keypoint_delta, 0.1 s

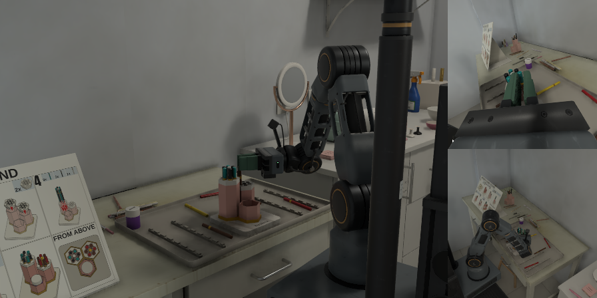R 43 369 1292, -98 -1 -20, -20 0 98, 9. Base. Camera 537, -1 25 97, 100 2 0

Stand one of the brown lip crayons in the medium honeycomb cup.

R500507500499500504501500496 B500500500
